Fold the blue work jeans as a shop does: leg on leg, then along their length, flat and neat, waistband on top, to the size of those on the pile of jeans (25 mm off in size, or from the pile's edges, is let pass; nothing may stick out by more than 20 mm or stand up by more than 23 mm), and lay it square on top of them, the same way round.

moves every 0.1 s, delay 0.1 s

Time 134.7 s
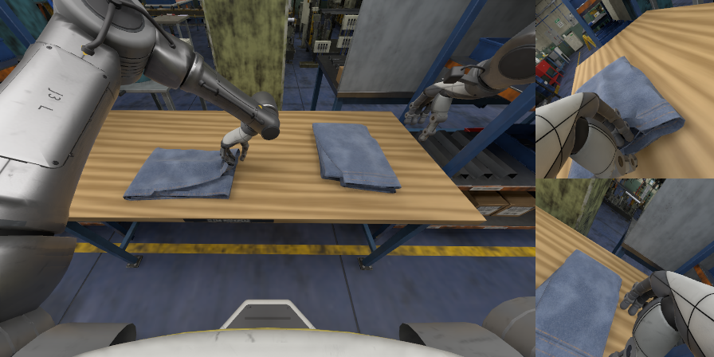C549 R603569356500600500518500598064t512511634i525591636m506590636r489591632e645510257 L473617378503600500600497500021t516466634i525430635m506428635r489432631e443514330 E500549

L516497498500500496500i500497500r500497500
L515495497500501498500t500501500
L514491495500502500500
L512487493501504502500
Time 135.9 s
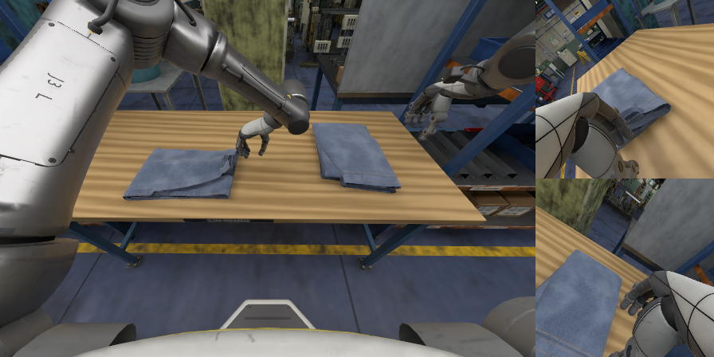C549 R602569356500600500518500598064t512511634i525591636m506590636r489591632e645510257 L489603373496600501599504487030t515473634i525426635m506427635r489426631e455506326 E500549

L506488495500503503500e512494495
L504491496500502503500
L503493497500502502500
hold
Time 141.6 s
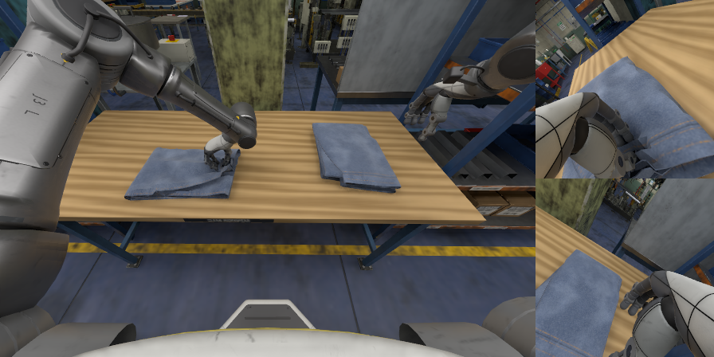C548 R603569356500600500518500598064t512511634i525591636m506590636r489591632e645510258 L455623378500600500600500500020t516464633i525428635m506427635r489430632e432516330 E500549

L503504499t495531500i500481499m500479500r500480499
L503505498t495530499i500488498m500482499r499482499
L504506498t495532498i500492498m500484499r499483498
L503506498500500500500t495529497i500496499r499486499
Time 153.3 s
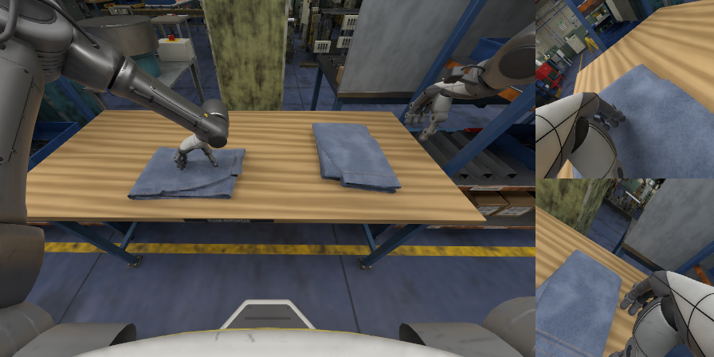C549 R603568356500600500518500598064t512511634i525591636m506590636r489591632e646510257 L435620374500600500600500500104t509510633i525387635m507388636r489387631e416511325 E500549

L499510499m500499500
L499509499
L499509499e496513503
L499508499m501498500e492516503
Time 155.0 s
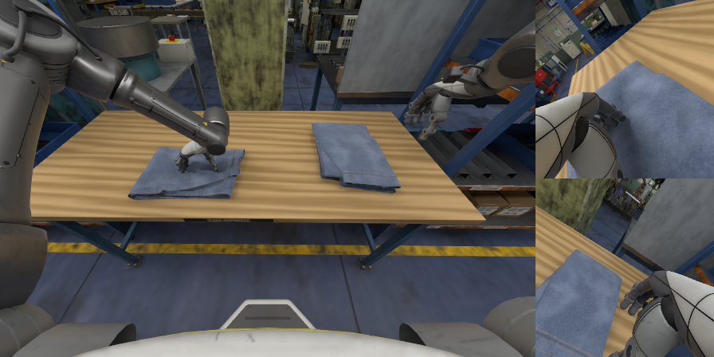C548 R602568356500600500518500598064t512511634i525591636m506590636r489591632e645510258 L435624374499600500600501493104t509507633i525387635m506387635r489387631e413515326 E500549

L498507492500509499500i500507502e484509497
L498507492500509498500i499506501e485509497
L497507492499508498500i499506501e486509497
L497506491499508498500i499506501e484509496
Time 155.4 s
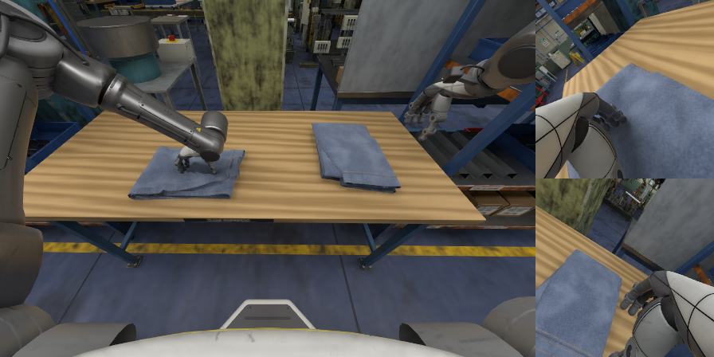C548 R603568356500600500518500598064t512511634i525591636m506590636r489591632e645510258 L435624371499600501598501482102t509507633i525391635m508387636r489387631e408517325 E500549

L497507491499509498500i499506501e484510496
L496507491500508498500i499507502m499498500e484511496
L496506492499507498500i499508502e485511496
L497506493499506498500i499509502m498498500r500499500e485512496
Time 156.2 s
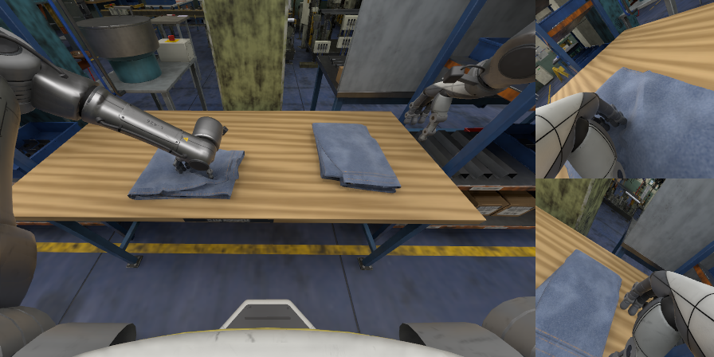C548 R603568356500600500518500598064t512511634i525591636m506590636r489591632e645510258 L435624368499600501594502466100t509506633i524393636m508387635r489387631e398521321 E500549

Lm497498500r500499500
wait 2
Li500508501
Lm497497500
Li500507501
hold
Li500508502
Lm496497501
hold
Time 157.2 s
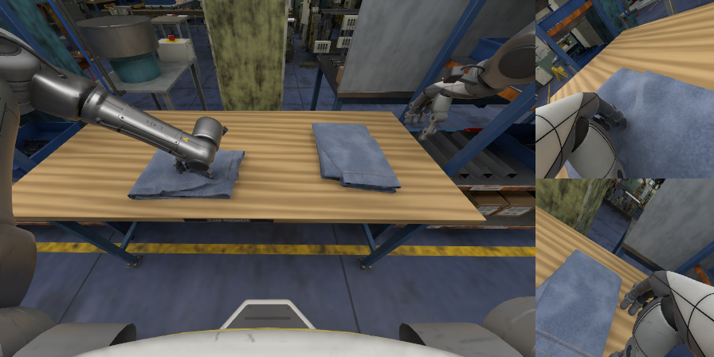C548 R603568356500600500518500598064t512511634i525591636m506590636r489591632e645510258 L435624368499600501594501466100t509506633i524393636m507387635r488387631e398522321 E500549

Lr501499500
L498507496499499499500
L498507497499498499500
L498507499498496498500
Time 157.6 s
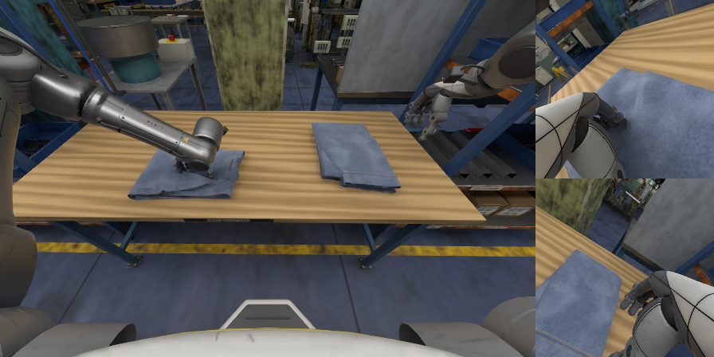C548 R603568356500600500518500598064t512511634i525591636m506590636r489591632e645510258 L435624368498600502594502466099t509506633i524394637m507387636r489386631e398522321 E500549

L498507500498494498500
L499507501499493498500i500507501m496498499r500501500
L499507502499493498500
L500506503499492498500i500506501r499501500
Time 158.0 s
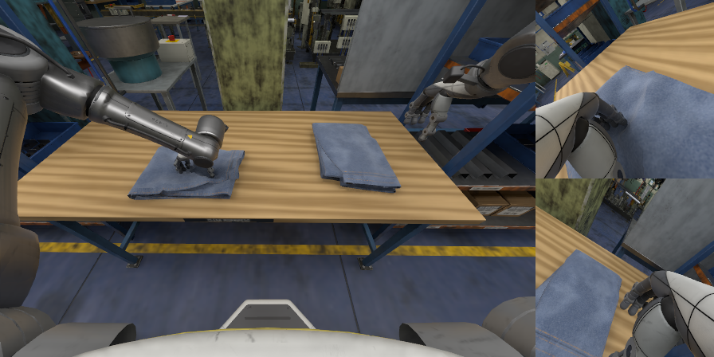C548 R603568356500600500518500598064t512511634i525591636m506590636r489591632e645510258 L435624369498600501596502473099t509506633i524395637m506387635r489386631e400522322 E500549

L500506504499492498500
L500506504499492498500i501505501
L499506504499492498500i502506501
L499506504499492498500
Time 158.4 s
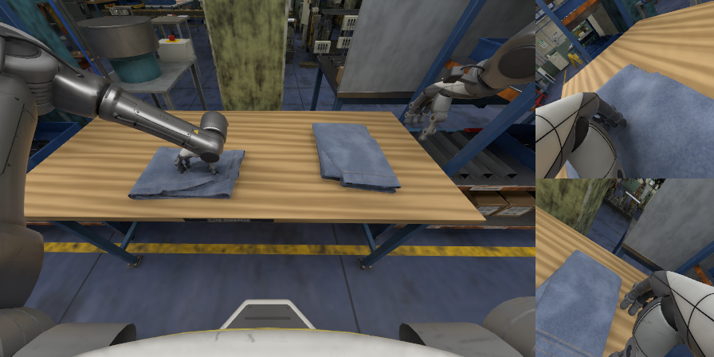C548 R603568356500600500518500598064t512511634i525591636m506590636r489591632e645510258 L435624372498600501598502483099t509506633i523395637m505387635r488387631e402523324 E500549

L499506504499492498500m498498501
L499506504500493498500i503505501
L499506503500494498500
L499506503500495498500i503505501m499498500
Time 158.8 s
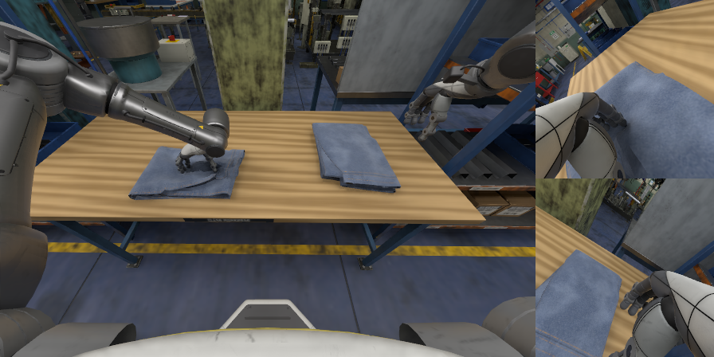C548 R603568356500600500518500598064t512511634i525591636m506590636r489591632e645510258 L435624373498600500600502491098t509506633i523396637m505387635r488387631e404524325 E500549

Li503505501
L498506501500498498500i503505501
hold
Li502505501m500498501
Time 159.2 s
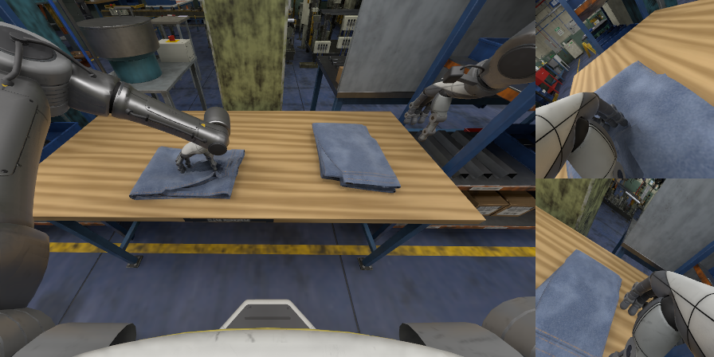C548 R603568356500600500518500598064t512511634i525591636m506590636r489591632e645510258 L435624374498600500600502496098t509506633i525397637m505387635r488387631e405525326 E500549

Lm500498501
hold
L499504500i501504501m500498500
L499499500
L499492500m501498500
L499484500
L504479499i500502500
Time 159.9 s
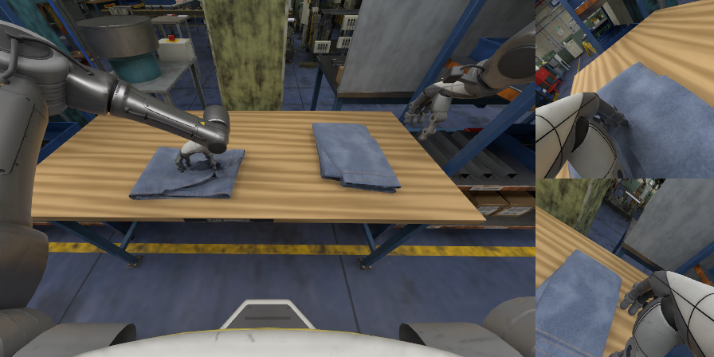C549 R603568356500600500518500598064t512511634i525591636m506590636r489591632e645510258 L435622374499600500600501496097t509506633i526399638m506387636r488387631e405524325 E500549

L510477497i499497500e506486499
L518481496500501500500t500502501i499489498m500501500e513488502
L525485496500502500500t499504500i499489497e517493505
L528488496i500492498m500502500e519495506
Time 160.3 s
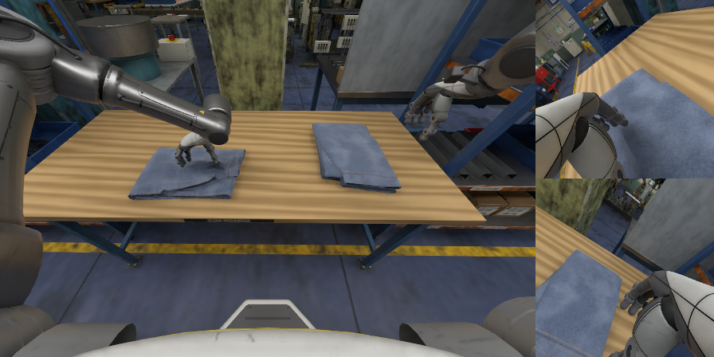C549 R603568356500600500518500598064t512511634i525591636m506590636r489591632e646510257 L438615373500600500600500496098t509506633i525398638m507385636r488387631e407518324 E500549

L529488496500502499500e520495506
L529489496
L529489496499502500500i500497499
L529488496499502500500
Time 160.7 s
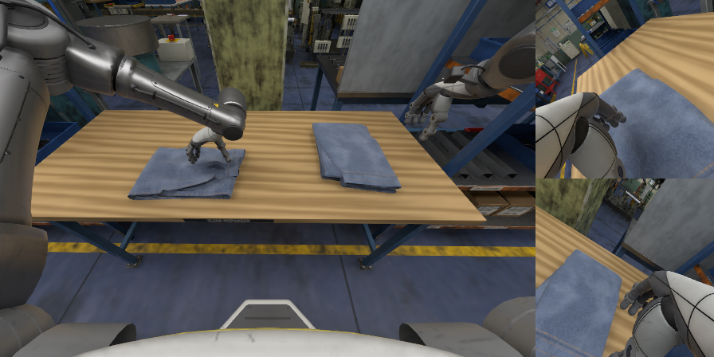C549 R603568356500600500518500598064t512511634i525591636m506590636r489591632e646510257 L452609372500600501600500493104t509510633i525390636m507387636r488387631e414516326 E500549

L529489495500502500500
L529489495
L528488495500502500500
L529488496
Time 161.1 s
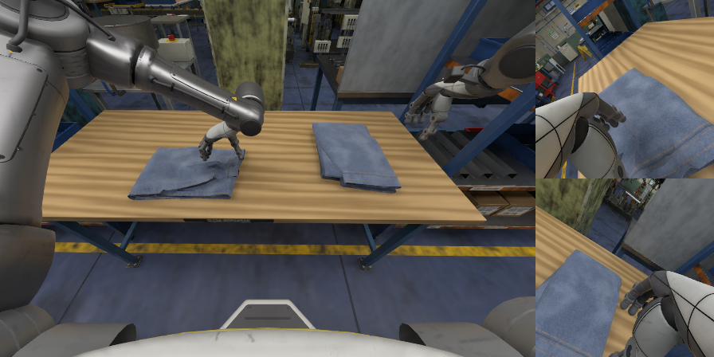C549 R603568356500600500518500598064t512511634i525591636m506590636r489591632e645510257 L464605370500600500600500491104t509510633i525389635m507387636r488387631e422514328 E500549

L529489496500502500500
L527489496500502499500e524495502
L524490496
L519492496500501500500
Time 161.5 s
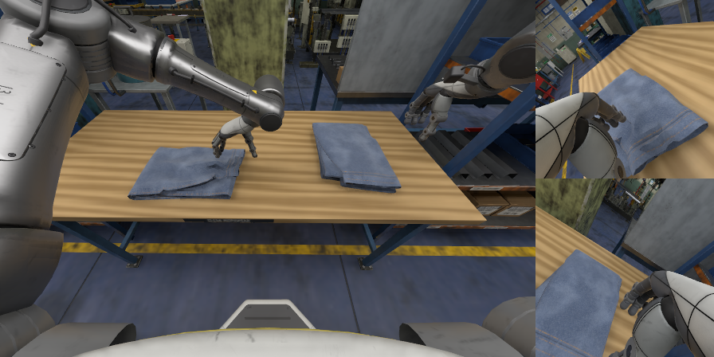C549 R603568356500600500518500598064t512511634i525591636m506590636r489591632e645510257 L476600369500600500599500488104t509510633i525389635m507387636r488387631e431512328 E500549

L513494497500501500500
L508496498
hold
hold
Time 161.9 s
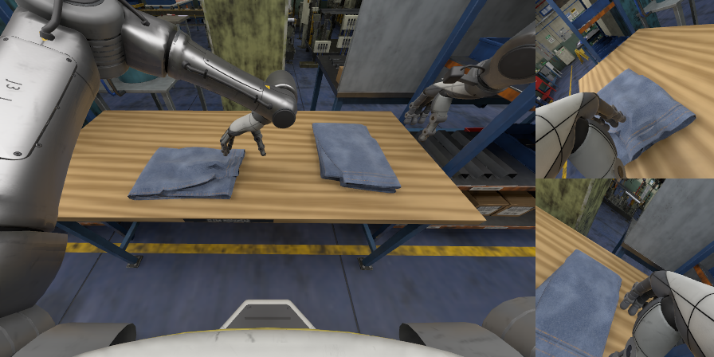C549 R602569356500600500518500598064t512511634i525591636m506590636r489591632e645510257 L482598368500600500599500487104t509510633i525389635m507387636r488387631e436511329 E500549

L498500499t500498501i500499500
L494501501500502499500t501494501i500502500m500504500r500504500
L488501503499505498500t501491501i500506500m500507500r500507500
L480503506499507497500t502490500i500509500m500510500r500510500
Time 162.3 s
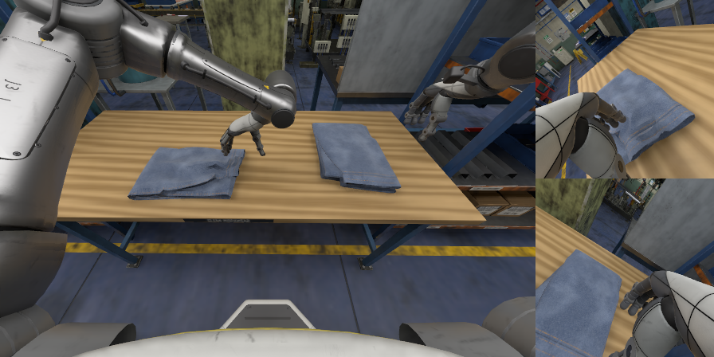C549 R602569356500600500518500598064t512511634i525591636m506590636r489591632e645510257 L482598368500600500599500486103t509508633i525389635m507388636r488388631e436511329 E500549

L474504508499509496500i500506500m500510500r500510500
L469505510498512494500i500505500m500504500r500505500
L465505512498513494500t499506499i500501500r500503500
L463506513498514494500t500493501i500509501m500505500
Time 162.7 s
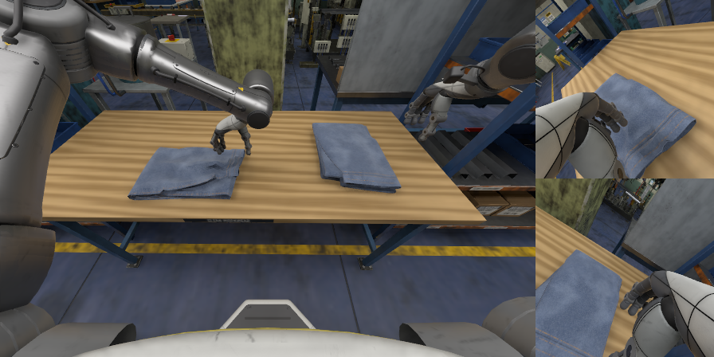C549 R602569356500600500518500598064t512511634i525591636m506590636r489591632e645510257 L473600372506600497596494473082t511498634i525399635m506400636r488400631e424512327 E500549

L463506513498514494500t500498500i500501500m500501500
L464506513498514494500t500495500i500502500m500501500e462507488
L464506512498513494500t500483499i499509499m500505499e465507487
L467506511498512494500t500501500i500499500m500500499e469507487
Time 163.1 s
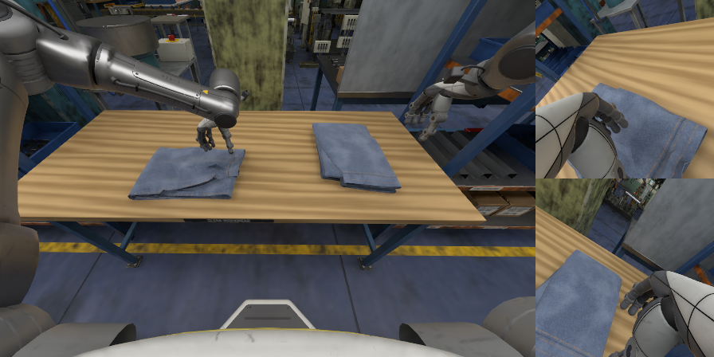C549 R603569356500600500518500598064t512511634i525591636m506590636r489591632e646510257 L457603378513599490587484453077t511495634i525403636m506401636r488400631e407515323 E500549

L471505510499510495500t499505499m500499500
L478503508499508496500
L485502505500506497500
L491501502
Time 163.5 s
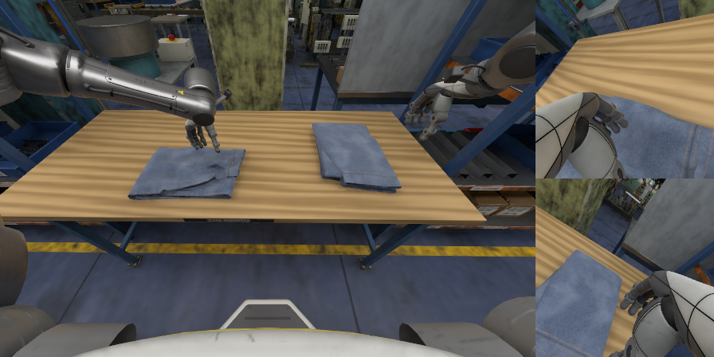C549 R603568356500600500518500598064t512511634i525591636m506590636r489591632e646510257 L447605382518597486578477442078t511496634i525402636m507402635r488400631e396517318 E500549

hold
L499499499500500500500
hold
hold
L500500499500502500500
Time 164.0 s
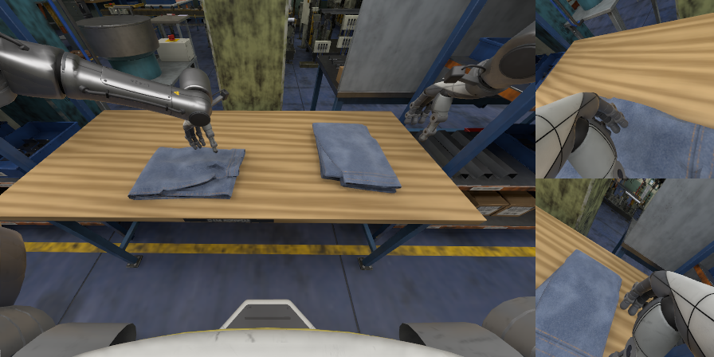C549 R603568356500600500518500598064t512511634i525591636m506590636r489591632e646510257 L445605382519597485577476440079t511497634i525402636m507402635r488400631e393517317 E500549

L501501498500504500500
L503503497500507500500
L504505496500509500500
L505506495500511499500
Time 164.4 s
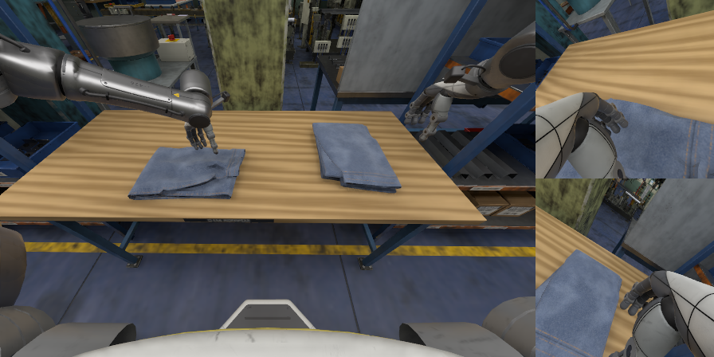C549 R603568356500600500518500598064t512511634i525591636m506590636r489591632e646510257 L447606382517597484572476435079t511497634i525402636m507402635r488400631e393518317 E500549

L506507494500513499500
L506508494500514500500
L506508495500514500500
L506507495500514499500e500503501
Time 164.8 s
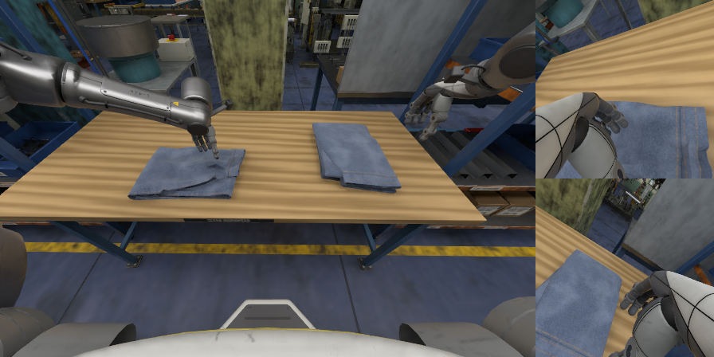C549 R603568356500600500518500598064t512511634i525591636m506590636r489591632e646510257 L449610380514597480559476423079t511497634i525402636m507402635r488400631e392520317 E500549

L506507494501513499500
L506509493501511500500
L505512491500507500500
L504512491
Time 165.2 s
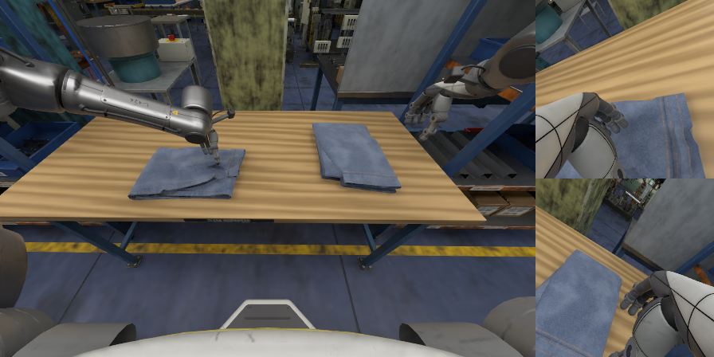C549 R603568356500600500518500598064t512511634i525591636m506590636r489591632e646510257 L452613378510597479545476414079t511497634i525402636m507402635r488400631e391521317 E500549

L503511491500501499500
L502509492
L501507494
hold
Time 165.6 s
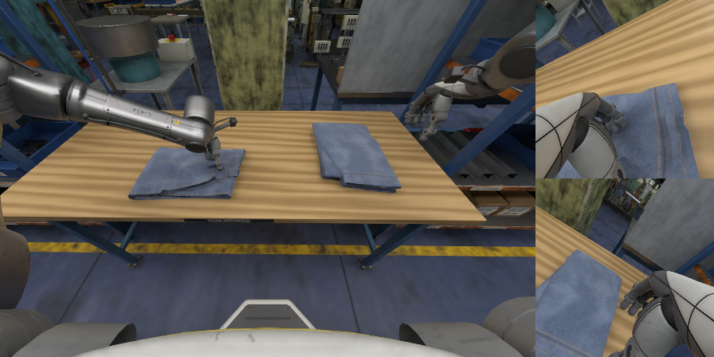C549 R603568356500600500518500598064t512511634i525591636m506590636r489591632e646510257 L453618375511597478543476413079t511497634i525402636m507402635r488400631e391524317 E500549

hold
hold
L500499498
L502499494
L504499489
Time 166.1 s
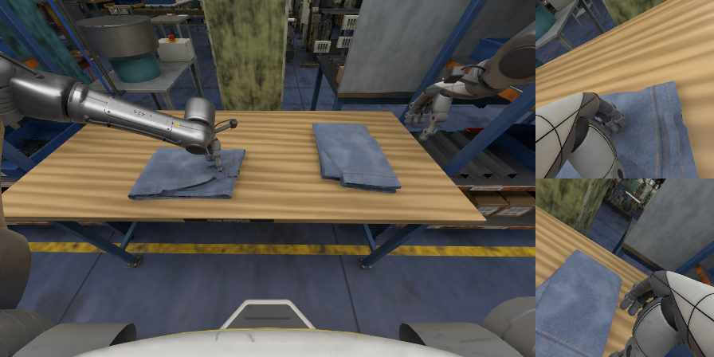C549 R603568356500600500518500598064t512511634i525591636m506590636r489591632e646510257 L454619374511597478543476413079t511497634i525401636m506401635r488400631e391525317 E500549

L505499486
L504500485
L504500485
L505500486
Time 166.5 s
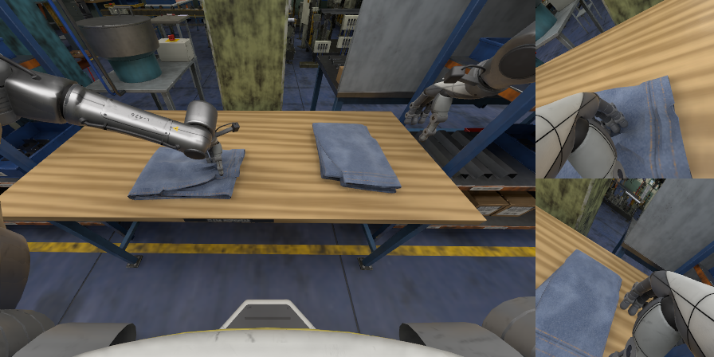C549 R603568356500600500518500598064t512511634i525591636m506590636r489591632e646510257 L455618370511597479543476413080t511497634i525401636m507401635r488400631e390524317 E500549

L505500486
L505500485r500502500e503497501
L505500485i500500499
L506500485
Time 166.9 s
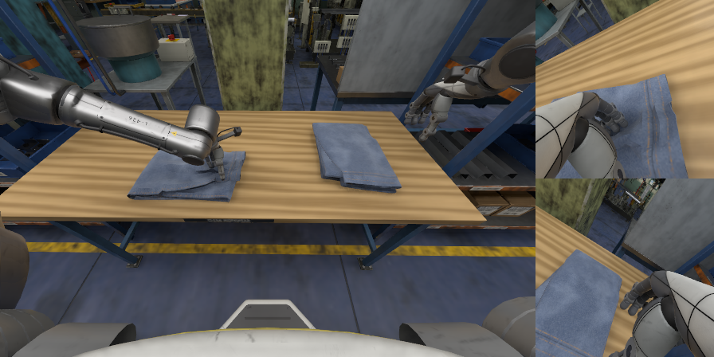C549 R603568356500600500518500598064t512511634i525591636m506590636r489591632e646510257 L457618364511597479543476413080t511497634i525401636m506400635r488400631e390524316 E500549

L506500485m500503500
L505500485
L505500486i500500501m500504500r500502500
L505500486
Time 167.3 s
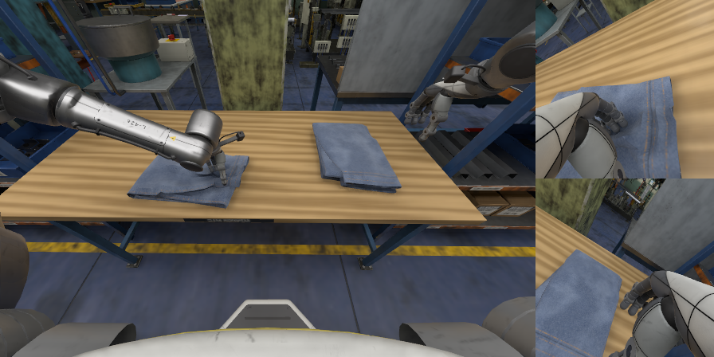C549 R603568356500600500518500598064t512511634i525591636m506590636r489591632e646510257 L460618358511597479543476413080t511497634i525401635m506400635r489400631e390523317 E500549

L505500485m500504500r501503500
L505500485m500504500
L505500485m500504500
L505500485
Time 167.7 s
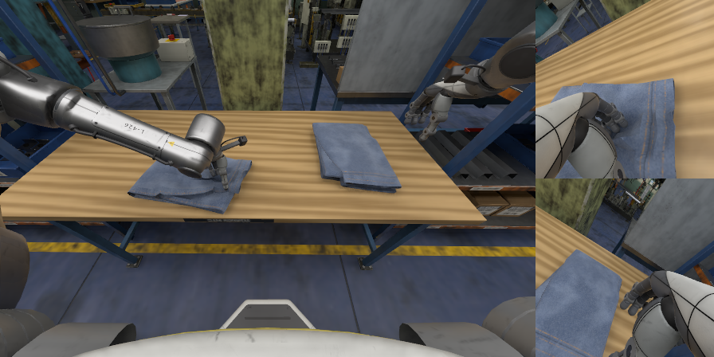C549 R603568356500600500518500598064t512511634i525591636m506590636r489591632e646510257 L462618353511597479543476413080t511497634i525401636m506400635r489401631e390524317 E500549

L505500485m500504500r499502501
L505500486m500504500
L505500486e505499503
L505500486m500504500e506499503
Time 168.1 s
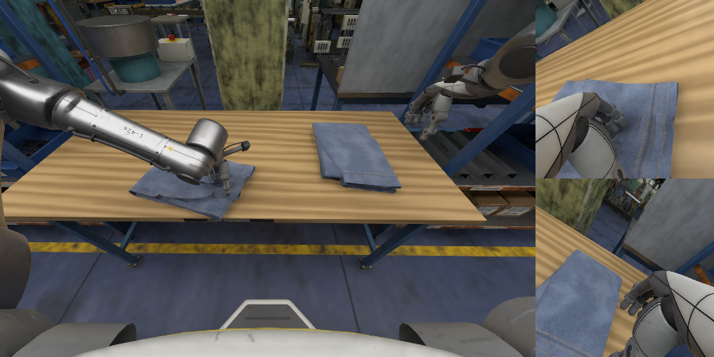C549 R603568356500600500518500598064t512511634i525591636m506590636r489591632e646510257 L465618347511597479543476413079t511497634i525401636m506402635r489401632e391524317 E500549

L504495488
L504489490r500502500
L505480491
L505476492500498501500m500501500
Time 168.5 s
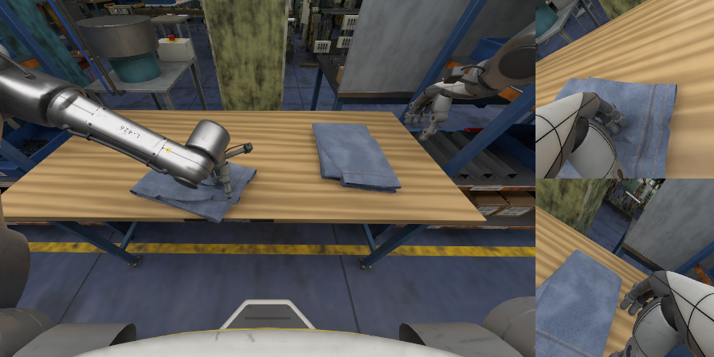C549 R603568356500600500518500598064t512511634i525591636m506590636r489591632e646510257 L467615343511597479543476413078t511497634i525401636m506404635r489402632e392522318 E500549

L506477502503494502500m500499500r500499500
L506482514505489504500m500498500
L506484521506487505500m500497500
L506485522506487505500e527488510
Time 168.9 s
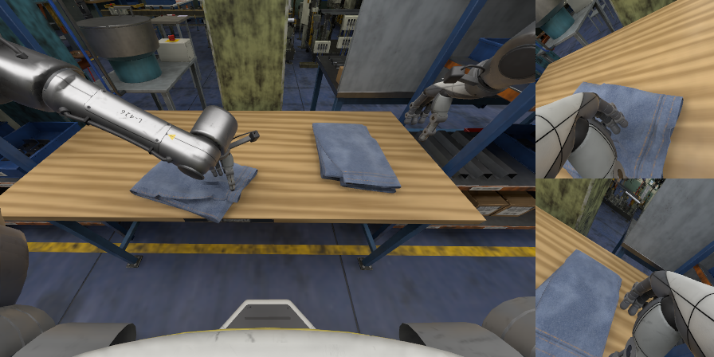C548 R603568356500600500518500598064t512511634i525591636m506590636r489591632e646510258 L469608345510598483551481416079t511497634i525401636m506403635r489402632e396516319 E500549

L506485521507487505500e528488509
L505485520507487505500
L504486518506488505500
L504488517505490504500
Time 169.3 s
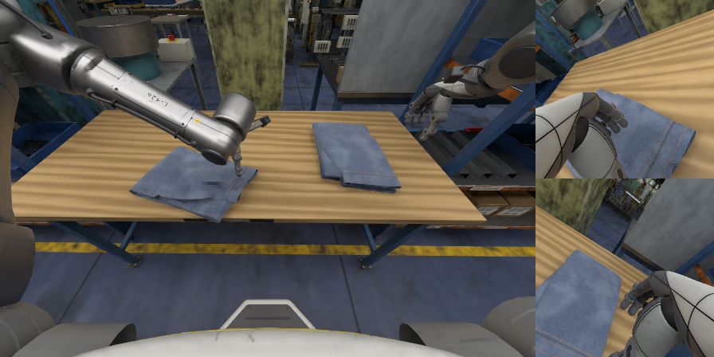C549 R603568356500600500518500598064t512511634i525591636m506590636r489591632e646510257 L471602354505600493567492426080t511497634i525401636m506401635r489401632e407511322 E500549

L503492512504493503500
L502494508503495503500
L500496504502497502500
hold
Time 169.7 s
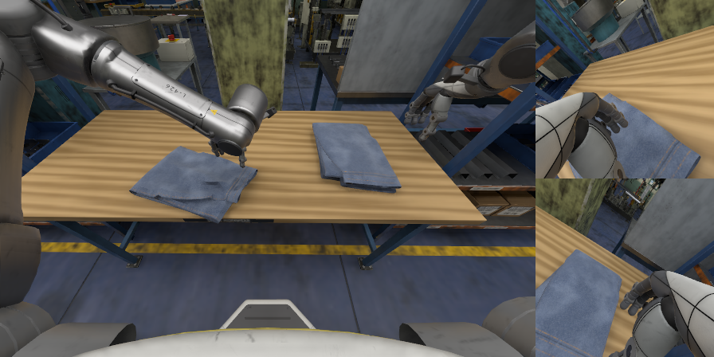C549 R603568356500600500518500598064t512511634i525591636m506590636r489591632e645510257 L473598360500600499576500435080t511497634i525401636m506401635r489401632e413510324 E500549

L499499499
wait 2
Le508488498
Le516476494
Le521470492
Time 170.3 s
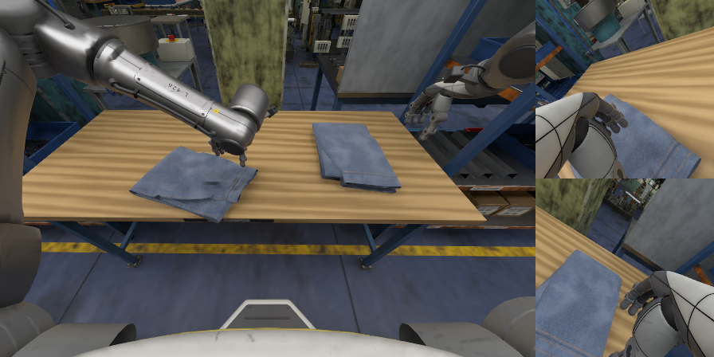C549 R603568356500600500518500598064t512511634i525591636m506590636r489591632e646510257 L473598361500600500576500435080t511497634i525401636m506401635r489401632e415508323 E500549

Le522472491
L498499499499501499500
L495502500498501497500
L492505501496502496500
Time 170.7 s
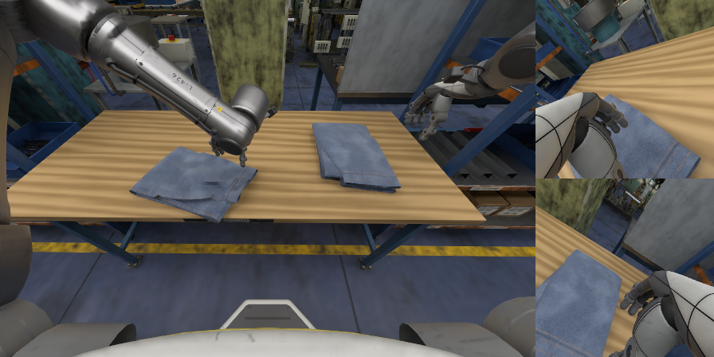C548 R603568356500600500518500598064t512511634i525591636m506590636r489591632e645510258 L473598361500600500575500434080t511497634i525401636m506401635r489401632e422497320 E500549

L490507502494504494500
L488508502493505493500
L486509502492506491500
L486510503492506491500
